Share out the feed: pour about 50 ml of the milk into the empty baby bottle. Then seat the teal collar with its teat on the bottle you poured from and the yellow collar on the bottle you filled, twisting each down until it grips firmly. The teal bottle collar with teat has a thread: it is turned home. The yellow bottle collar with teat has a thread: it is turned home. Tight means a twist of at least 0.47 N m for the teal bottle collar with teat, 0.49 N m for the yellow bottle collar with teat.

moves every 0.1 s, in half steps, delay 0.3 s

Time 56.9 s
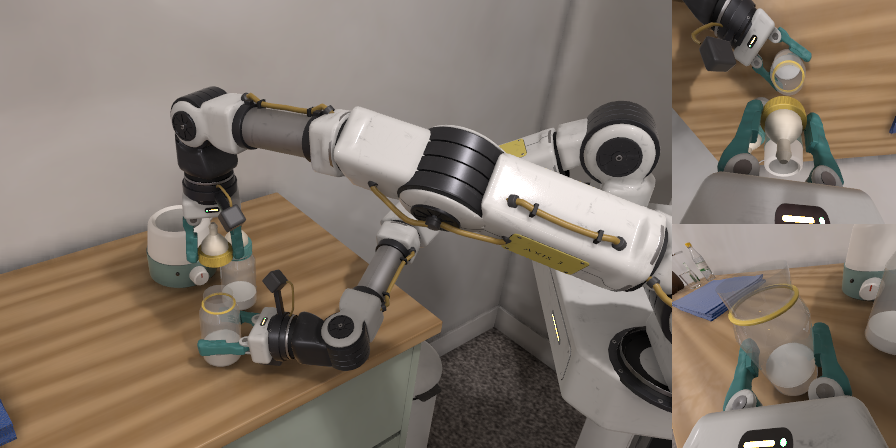C531 R458652418404516524524500597060e548617469 L461621422500600500402500478045e531567383

L506530489
L505524495
L504514499
hold
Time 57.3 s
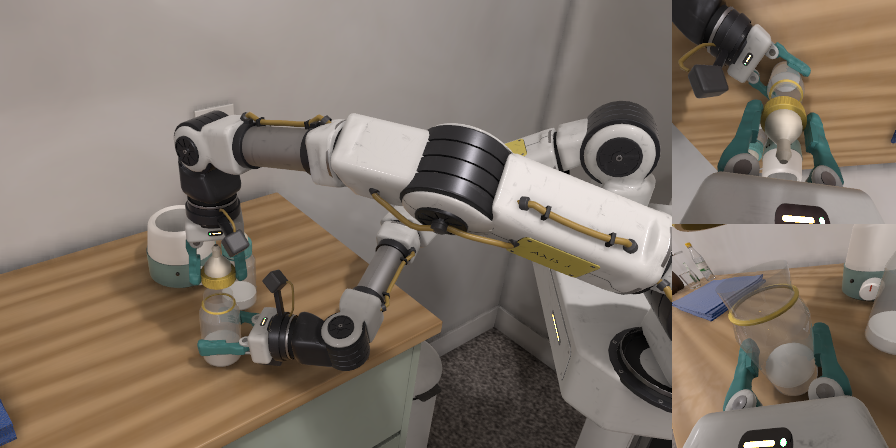C531 R458652418404515524524500597060e548617469 L463628417500600500402500478045e530564377

hold
hold
L502500500
L502504500
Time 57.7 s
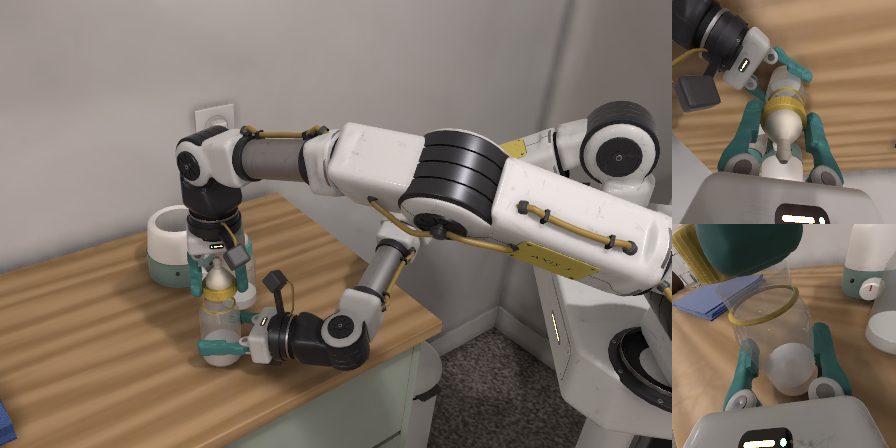C531 R458652418404515524524500597060e548617469 L463631417500600500402500478045e530565376

L502510500
L502512500
L502508500
hold
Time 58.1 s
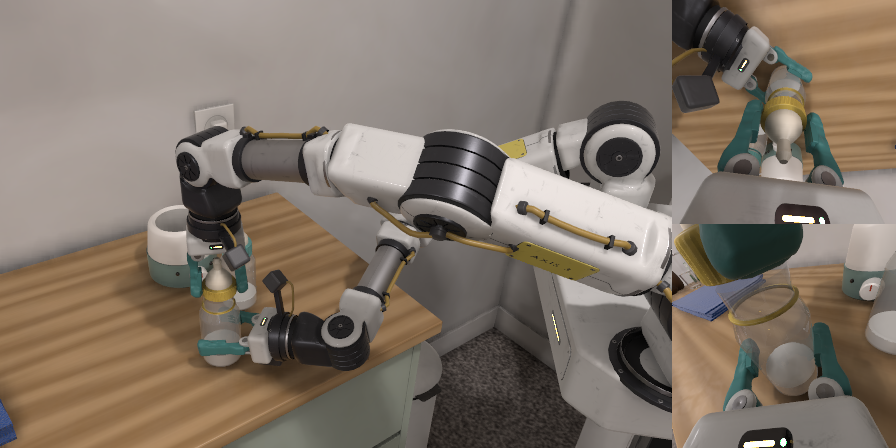C531 R458652418404515524524500597060e548617469 L463632417500600500402500478045e530566377

hold
L502504498500484498500
L502502498500472500500
L502502498500492500500
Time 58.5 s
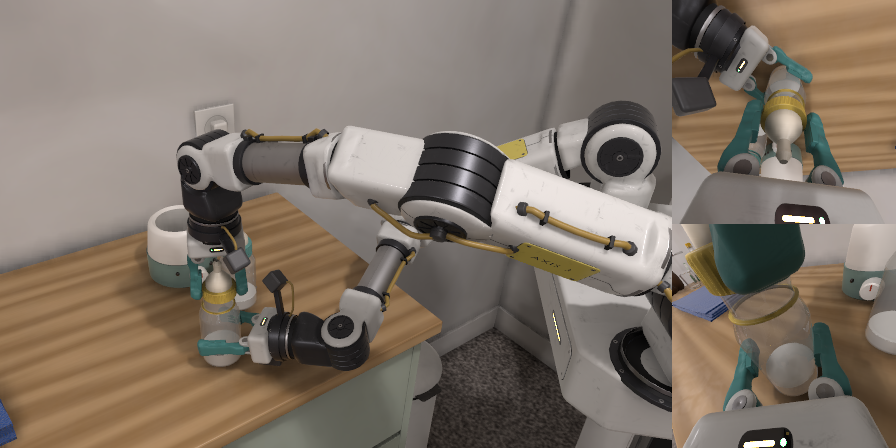C531 R458652418404515524524500597060e548617468 L463633417499600500402499478045e530566377

R502500500500500500500 L503502495500520500500
L506500497500538498500
L508500499500536498500
L506502501500510500500
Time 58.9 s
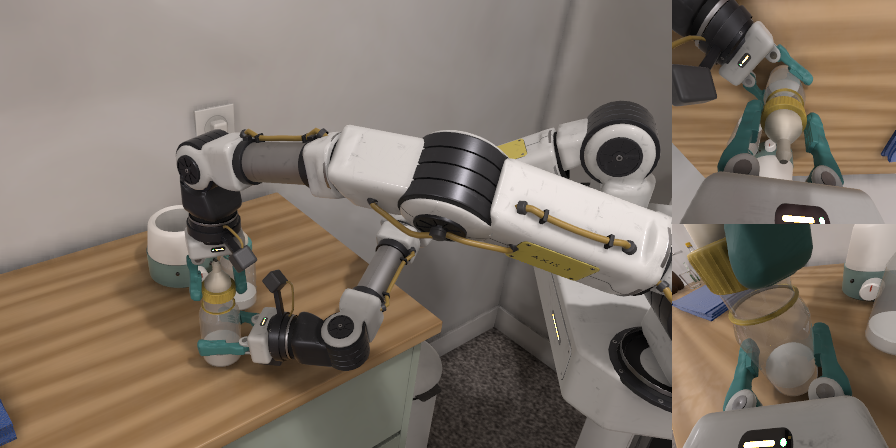C531 R458652418404515524524500597060e548617469 L463633417499600500405499469045e530566377

L505502503500480500500
L503502504500462500500
L500502502500462500500
L500504498500490500500
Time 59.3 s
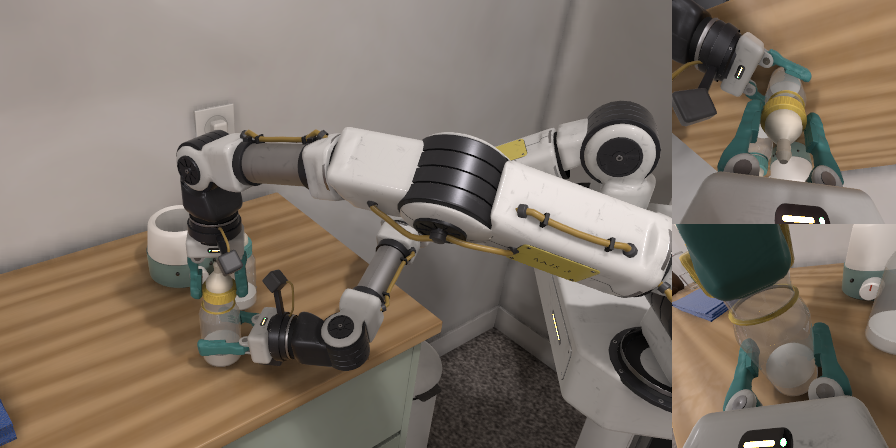C531 R458652418404515524524501597060e548617468 L463633417499600500401499485045e530566376

L501506496500518498500
L504506497500522498500
hold
hold
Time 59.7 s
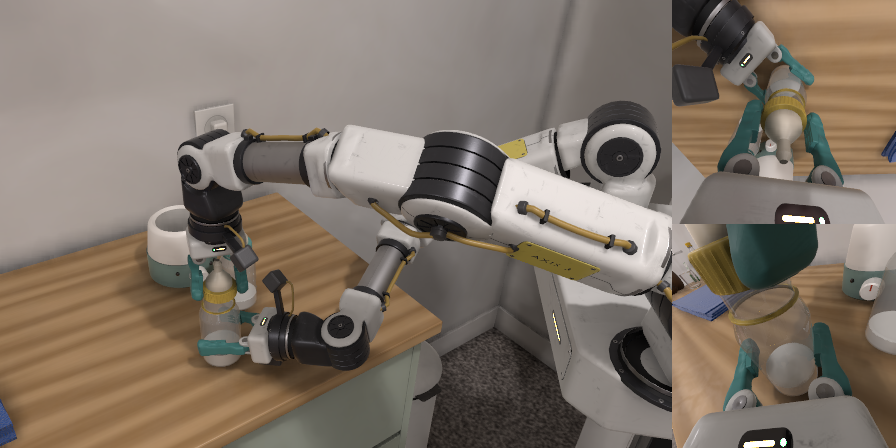C531 R458652418404516524524500597060e548617468 L463633417499600500405499469045e530566377

hold
L504486499
L502464502
L498446512
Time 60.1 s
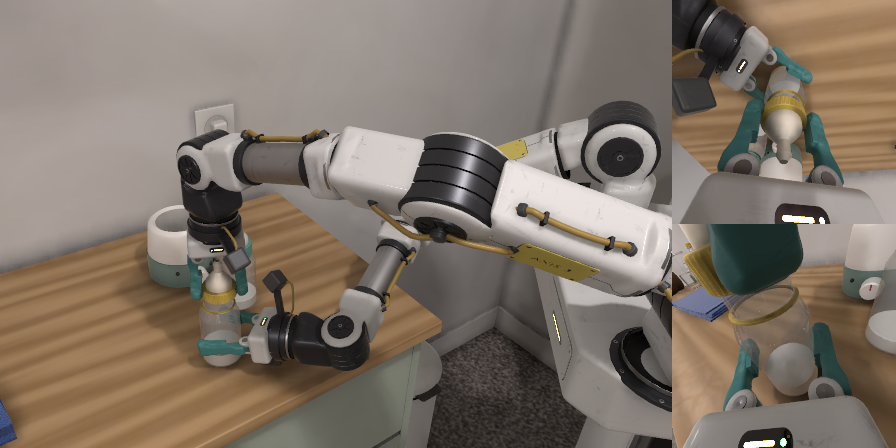C531 R458652418404516524524501597060e548617468 L463633417500600500402500478045e530566377

L496444525
L496460527
L499474520
L501488510
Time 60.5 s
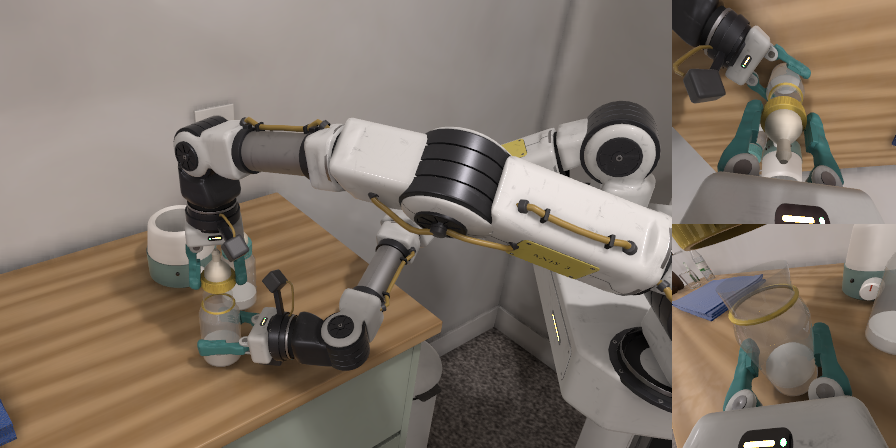C531 R458652418404516524524500597060e548617469 L462625419500600500402500478045e530566380

hold
hold
hold
hold
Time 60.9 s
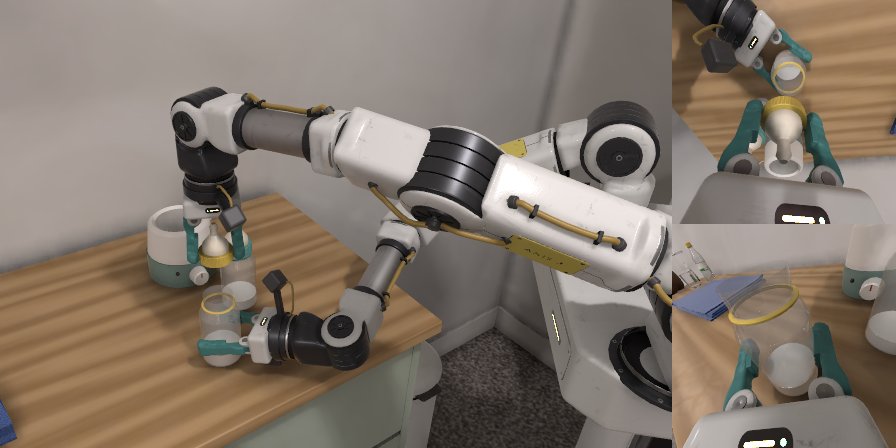C531 R458652418404516523524500597060e548617469 L462621422500600500402500478045e531568383

hold
hold
L504514485
L506530473
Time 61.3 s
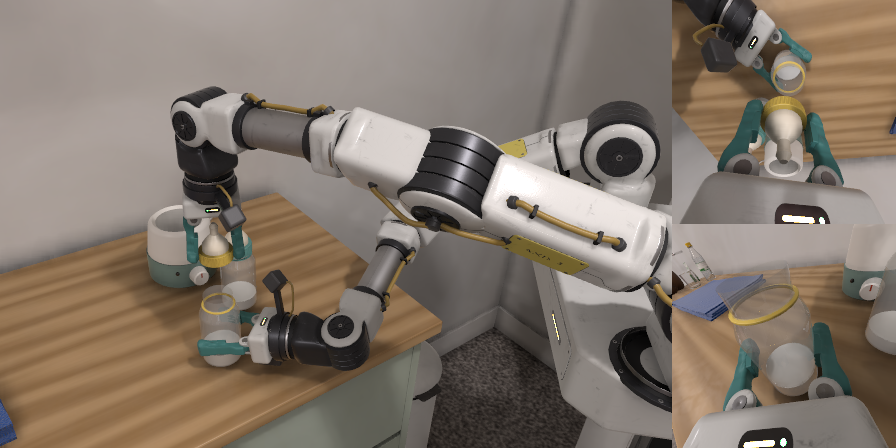C531 R458652418404516523524500597060e548617469 L462621422500600500402500478045e531568383

L508536471
L507534479
L504530487
L503524495
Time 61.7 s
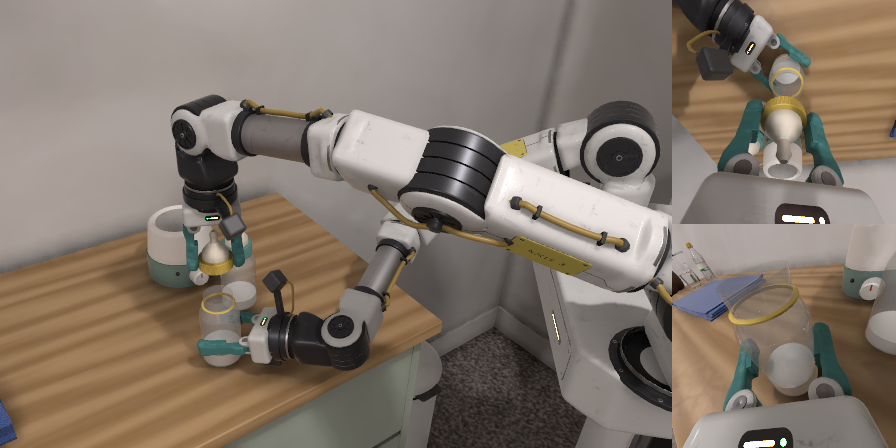C531 R458652418404516523524500597060e548617469 L462625419500600500402500478045e530566379

hold
L504504499
hold
hold
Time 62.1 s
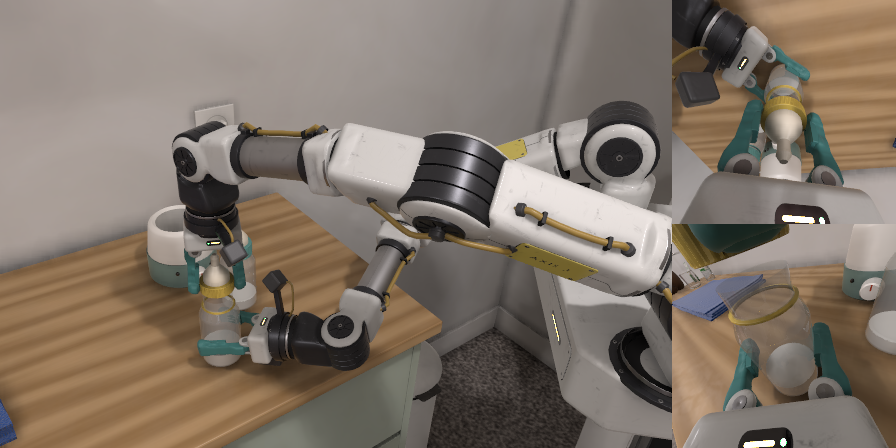C531 R458652418404516524524500597060e548617469 L462631417500600500402500478045e530566377

hold
hold
L502500500
L500504498
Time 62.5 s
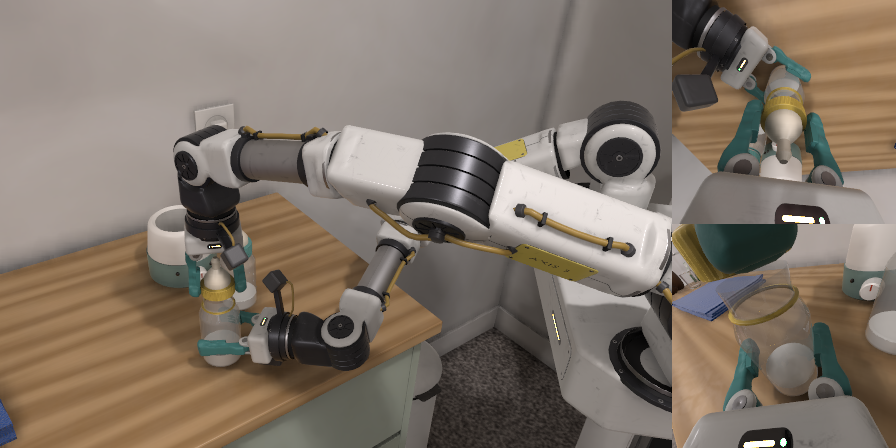C531 R458652418404516524524500597060e548617469 L462631417500600500402500478045e530567377

L502510498
L502514500
hold
L502502500
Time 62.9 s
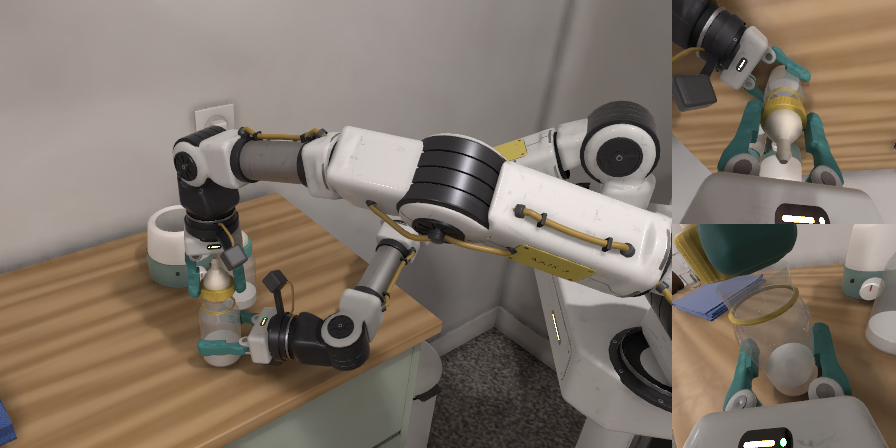C531 R458652418404516523524500597060e548617469 L462632417500600500402500478045e529567377

hold
hold
hold
L504504499
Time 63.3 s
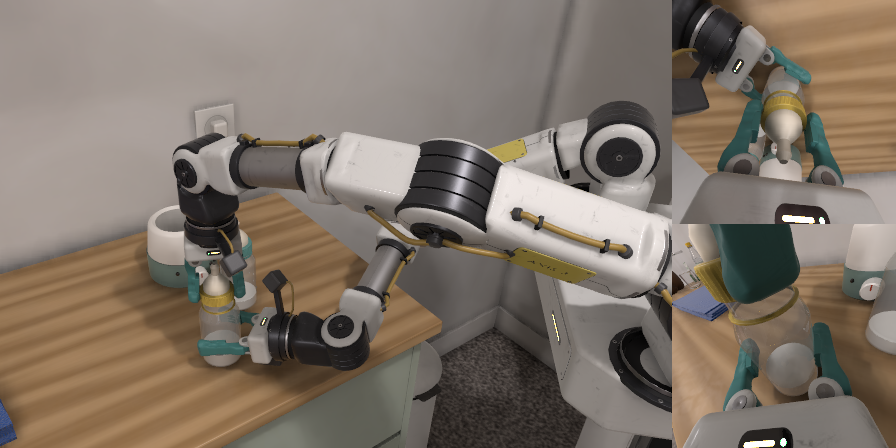C531 R458652418404516523524500597060e548617469 L462634417500600500402500478045e529568377

L504508499500508502500
L502508500500544502500
L500502500500584500500
L500500500500608500500
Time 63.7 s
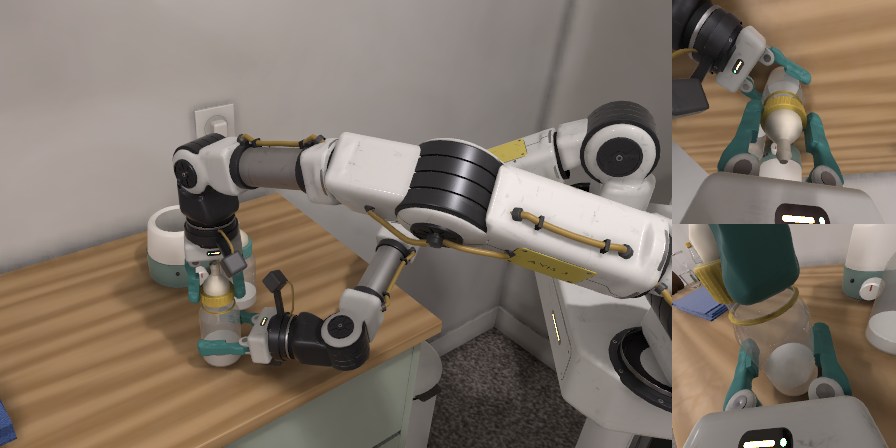C531 R458652418404516523524500597060e548617469 L462634417500600500402500478045e529568377

L500500500500612500500
L502500500500614500500
L502500500500612500500
L502500500500612500500
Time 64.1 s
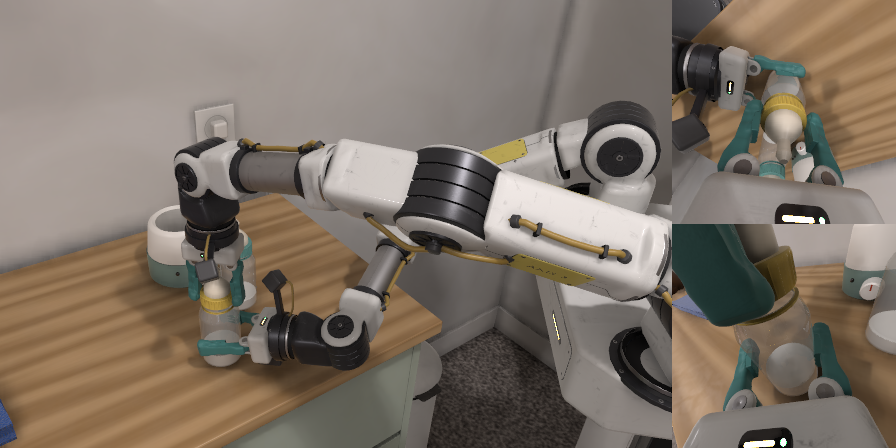C531 R458652418404516524524500597060e548617469 L462635417500600500407500536045e528570376

L502500502500612500500
L502500502500614500500
L502500502500614500500
L504500499500612500500
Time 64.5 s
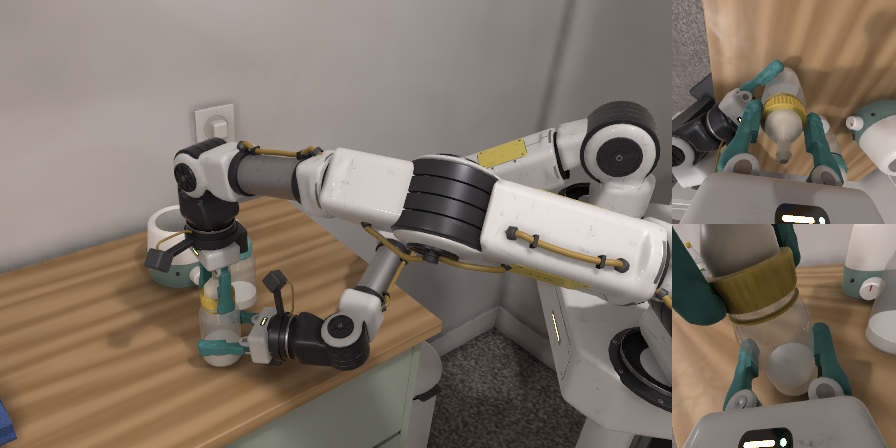C531 R458652418404516524524501597060e548617469 L462635417499600500452499588045e528571375

L504500499500612500500
L504500499498612500500
L504500499498614500500
L504500499500612500500
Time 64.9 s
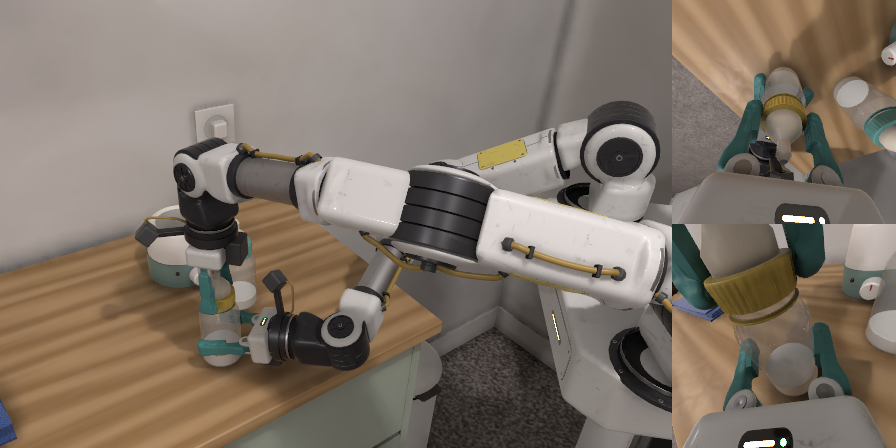C531 R458652418404516524524501597060e548617468 L462635417500600501529499596045e528573374

L504500499500612500500e501504504
L504500499500612500500
L504500499500614500500
L504500499500612500500
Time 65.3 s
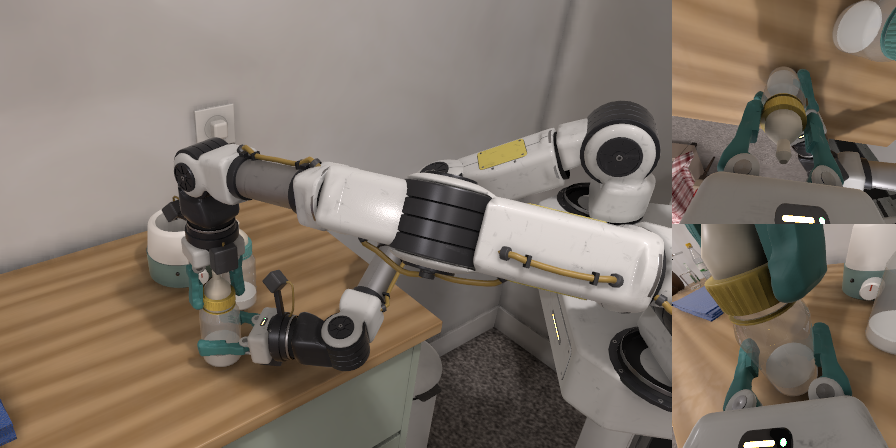C531 R458652418404515524524500597060e548617468 L462636418500600501593499537045e527574373

L504500497500612500500
L504500497500612500500
L504500497500614500500
L504500497500612500500
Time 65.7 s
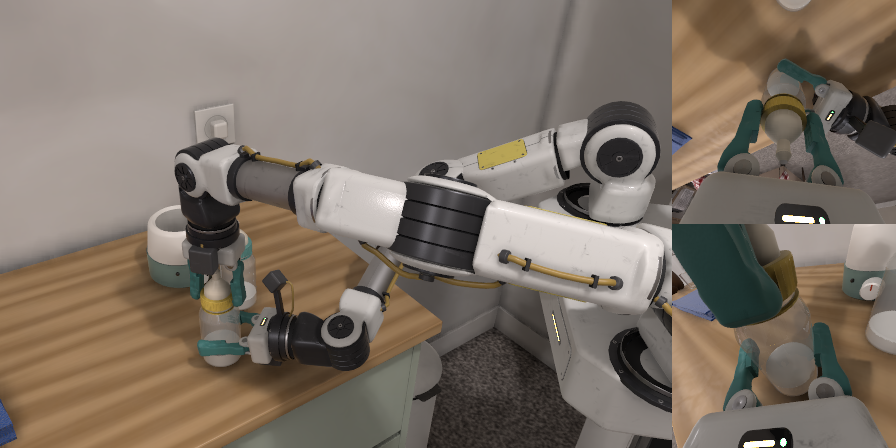C531 R458652418404516524524500597060e548617469 L462636418500600500591500459045e527575373

L502500498500604500500
L502500498500570500500
R501498504500498500490 L504500499500530500500
R499498504500496500460
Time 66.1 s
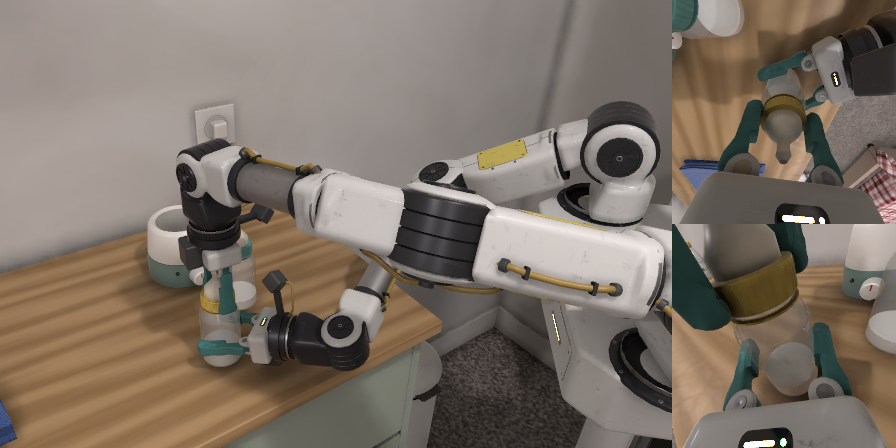C531 R458652418404516524525500597060e548617468 L463636417500600500545500411045e527576372

R498498502500496500490 L506500499500504498500
R496498503500496500490
R496498503500496500490
hold
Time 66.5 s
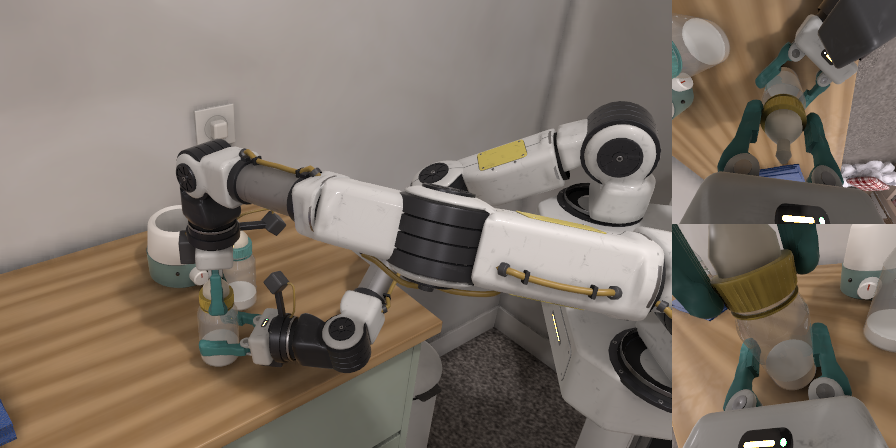C531 R459652418404516525525500597057e548617468 L462636417499600500516500401045e527576371

hold
hold
hold
hold
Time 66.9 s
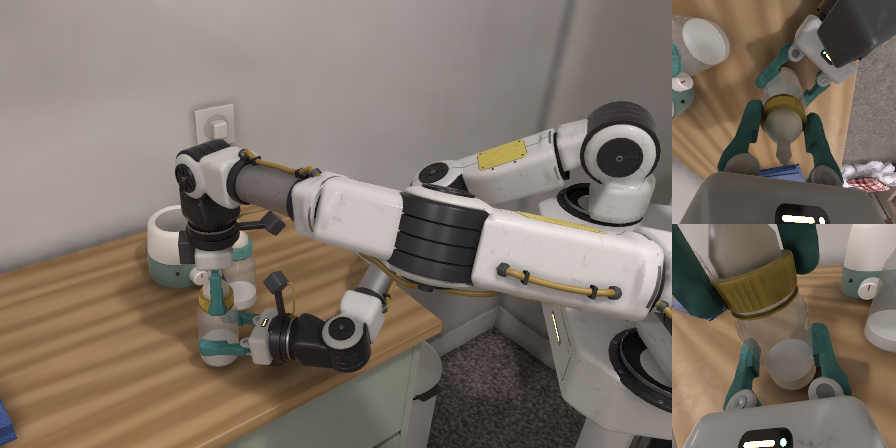C531 R459652418404516525525500597057e548617468 L462636417500600500516501401045e527576371

L506500499498522498500
L506500499498538498500
L506500499500534498500
hold
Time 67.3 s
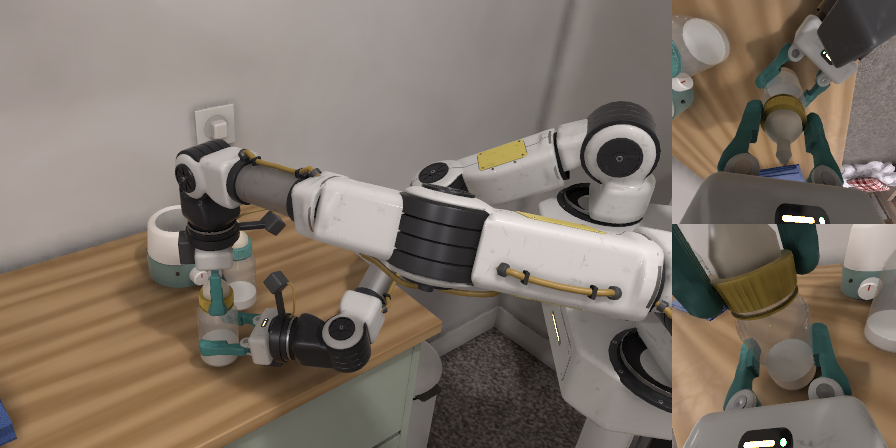C531 R459652418404516525525500597057e548617468 L462636417500600500516501401045e527576371

hold
hold
L506500499498524500500
L506500499498540500500
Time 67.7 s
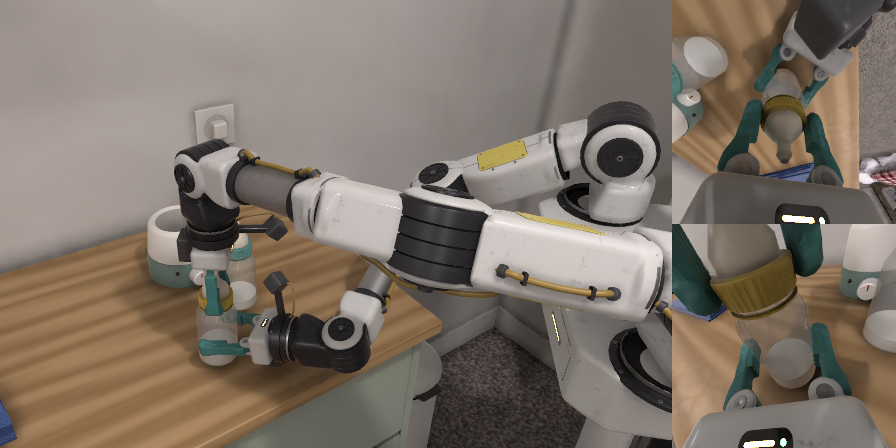C531 R458652418404515525525500597057e548617468 L462636417500600501499501400046e527577371

L506500499498534500500
hold
hold
L504500499500506500517
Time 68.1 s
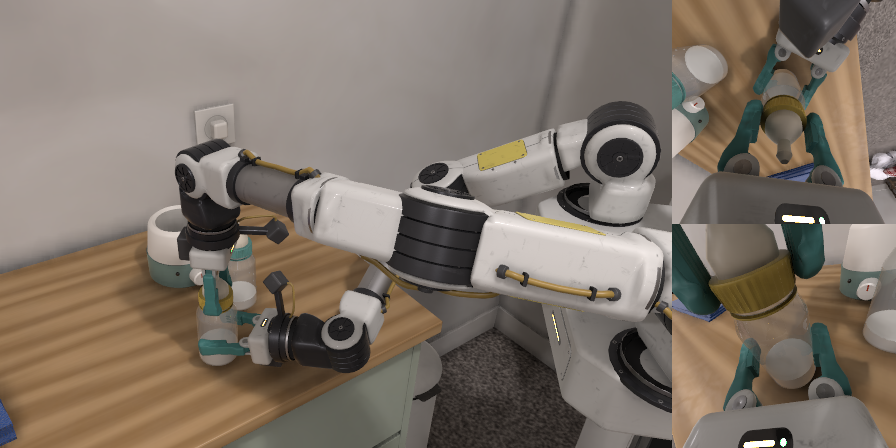C531 R458652418405515526526500597057e548617468 L462636417500600500488500401046e527577371

hold
hold
hold
hold
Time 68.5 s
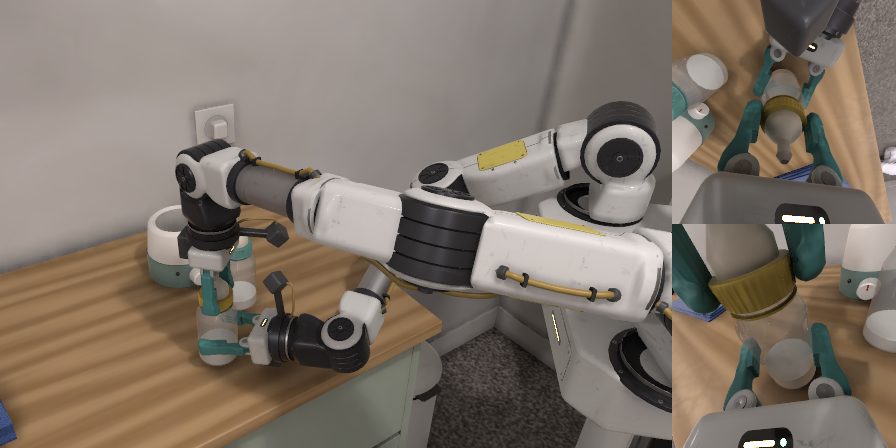C531 R458652418405515526526500597056e548617468 L462636417500600500482500402046e527577371

hold
R502498502 L504492499
L504464499
L504432499
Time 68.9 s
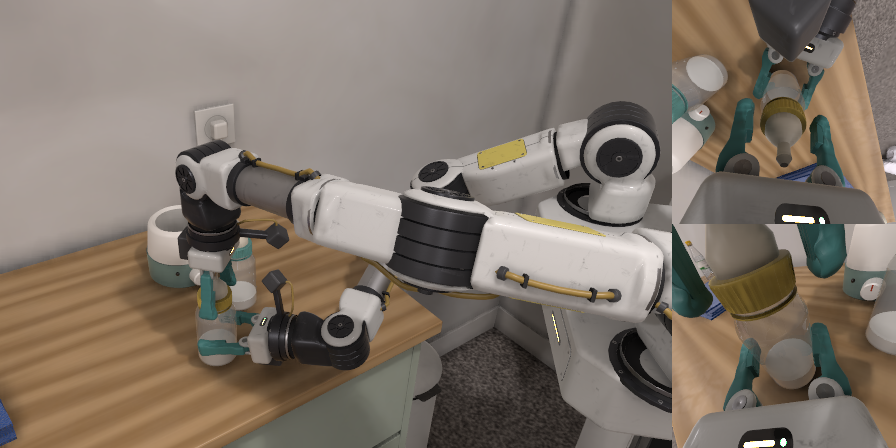C531 R458652418404516523523500597057e548617469 L462636417500600500480500402063e527577371

L501408490501500504500
R498498502 L497400476503500510507
R481490509 L489410451509500521500
R460484516 L486430433512500529509
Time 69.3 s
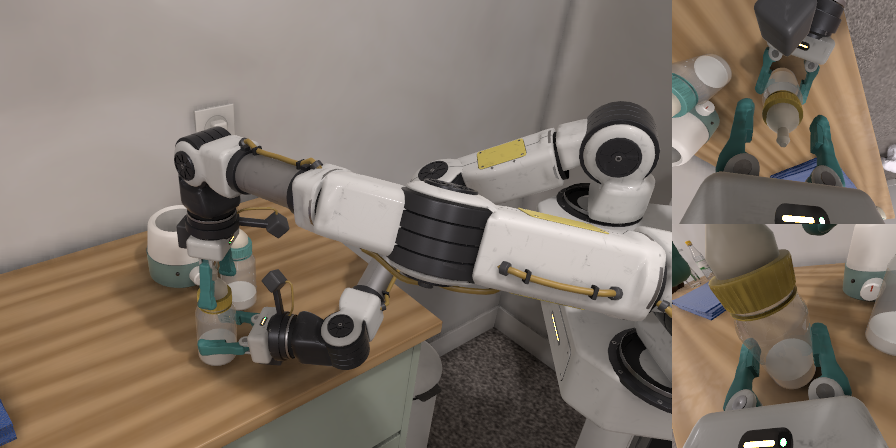C531 R458652418404516523523500597057e548617469 L462627417499600500480500402063e527571370

R441486523 L487452437510500527500
R431492526 L492470459507500517500
R428496531498500500500 L497484480503500508500
R434498530
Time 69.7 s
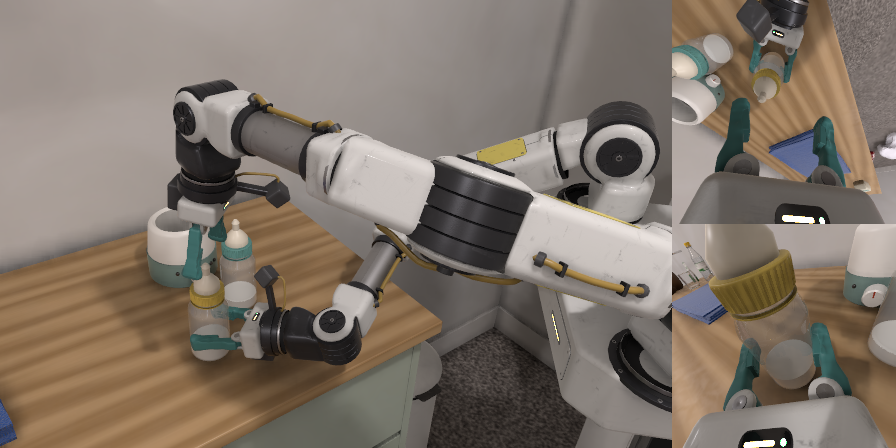C531 R454650420404516523524500597056e547616468 L460612408486599505480502402072e531563358

R456504519
R479510509
hold
hold
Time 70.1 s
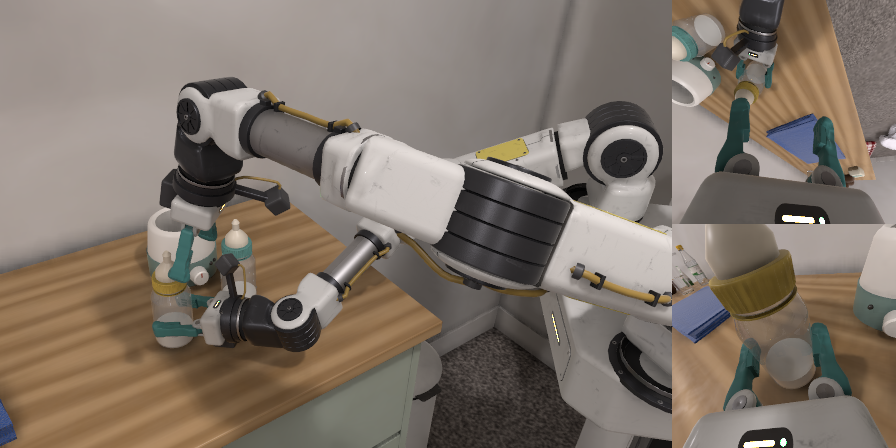C531 R439650426404516524524500597056e545613461 L459608402479597508479504402072e533560351

hold
R502498502
hold
hold
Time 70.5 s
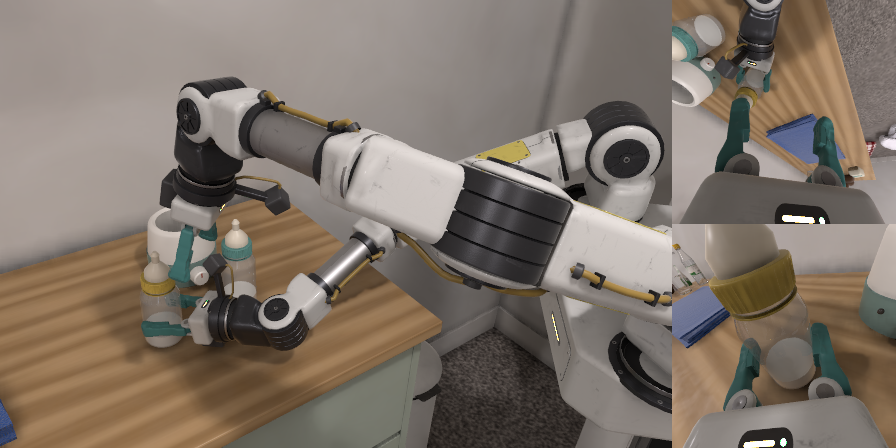C531 R436652427404516523524500597057e545613458 L459608402479597508479504402072e533560351

hold
L500498502
hold
hold
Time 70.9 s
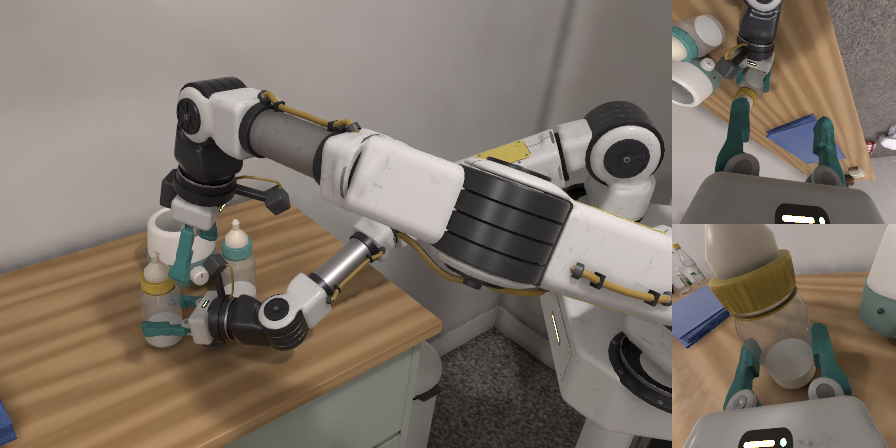C531 R436652427404516523524500597057e545613458 L459608403479597508479504402072e533560351

hold
R502498502500500500516
hold
hold
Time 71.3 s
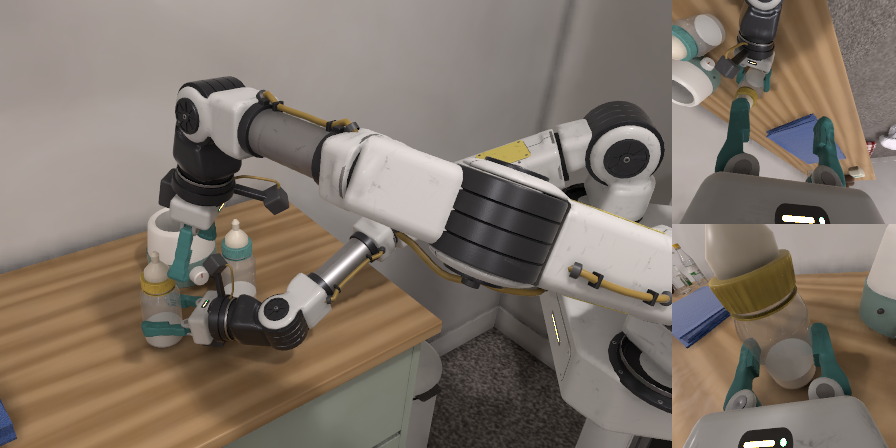C531 R436652427404516523524500597057e545613458 L458608403479597508479504402072e533560351

hold
hold
hold
R508496499
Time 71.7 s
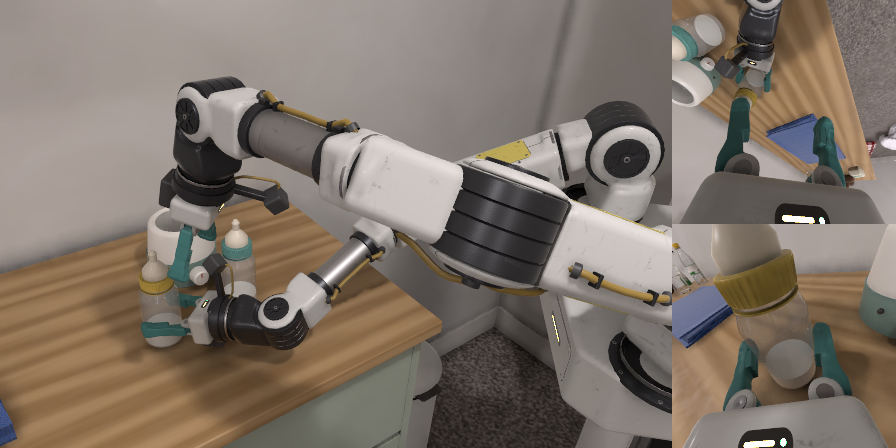C531 R436652427404516523524500597070e545613458 L458608403479597508479504402072e533560351

R527492494500500498500
R551484491499500494500
R571474490498500486500
R581466486495500482500
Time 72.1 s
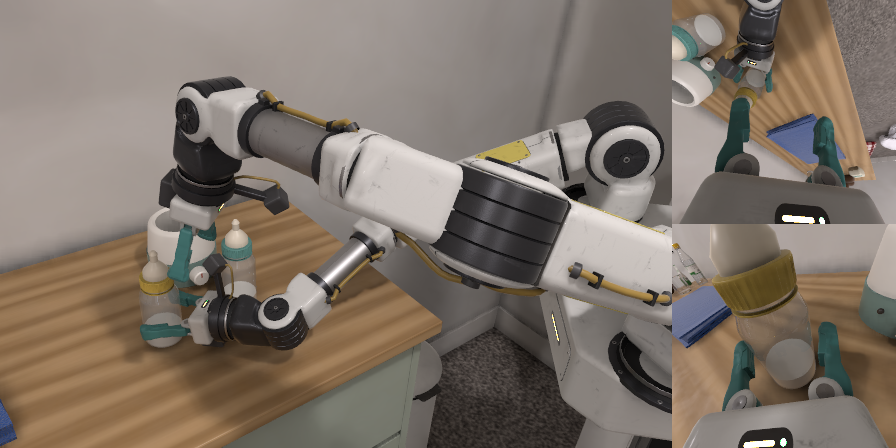C531 R437652427404516523524500597072e545613460 L458608403479597508479504402072e533560351

R583458484495500479500
R576456483495500479500
R559464487495502482500
R539476492498502486500e503500510
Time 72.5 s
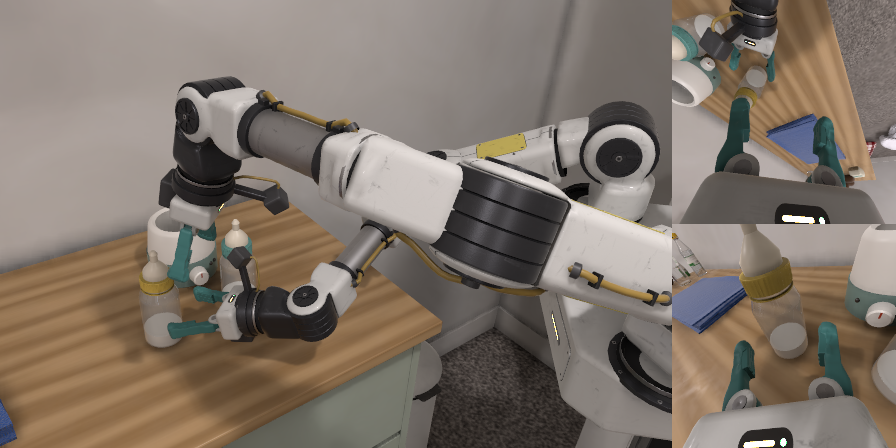C531 R449648424406524523523500597072e546612471 L458608403479597508479504402072e533560351

R520488497e503502504
R508494499
hold
hold
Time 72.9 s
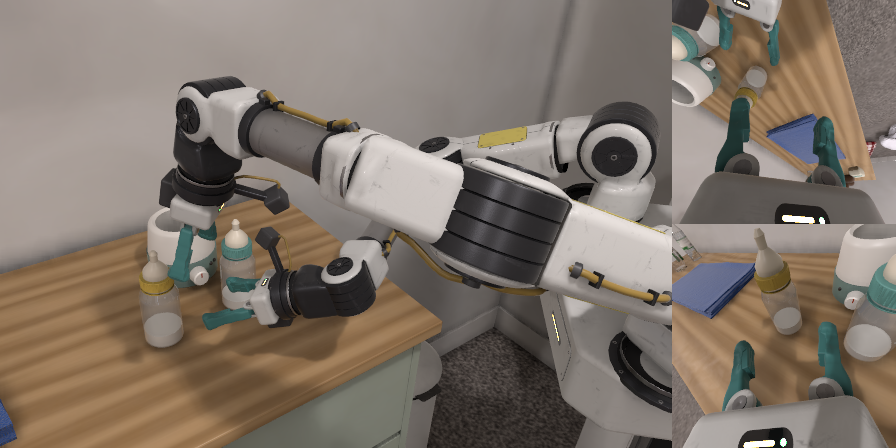C531 R462640421410537522523500597072e548611478 L458608403479597508479504402072e533560351

hold
hold
hold
hold
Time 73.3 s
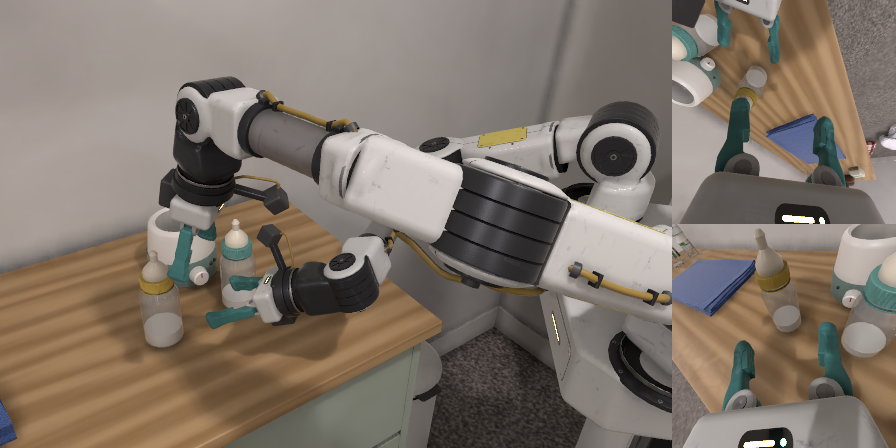C531 R462640421410538522524500597072e548610477 L458608403479597508479504402072e533560351

hold
hold
hold
hold
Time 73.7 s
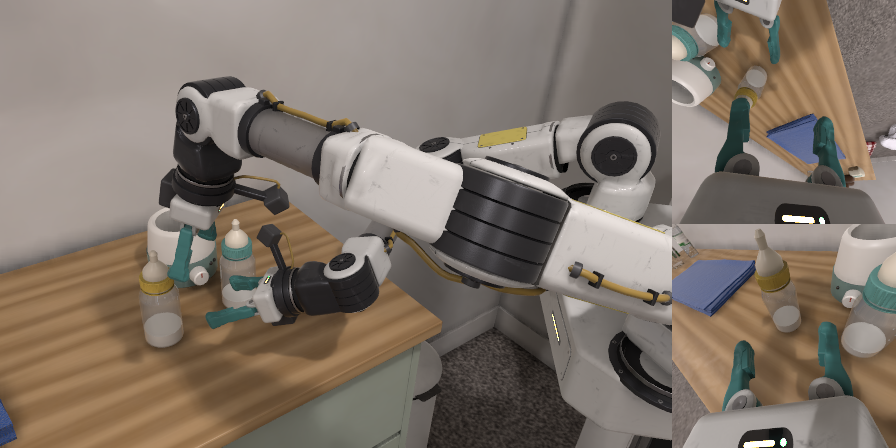C531 R462640421410538522524500597072e548610477 L458608403479597508479504402072e533560351

hold
hold
hold
hold
